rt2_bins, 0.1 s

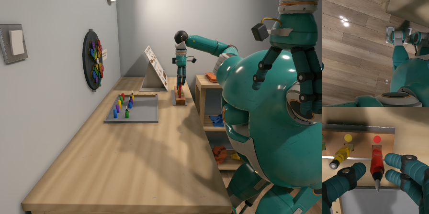R 169 -520 130, -1 0 -100, 16 99 0, 23, tips 0 -20 145, 12 19 146, -12 20 146. L 242 285 309, 0 0 -100, 0 -100 0, 126, tips 0 75 145, 12 -74 147, -12 -74 147. Base. Camera 580 645 441, -23 -91 -35, -97 25 0

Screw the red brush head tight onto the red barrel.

0 128 128 128 128 129 169 209 128 128 128 128 128 128 128 128 128 128 128 128 128 128 128 0 128 128 128 128 128 128 128 128 128 128 128 128
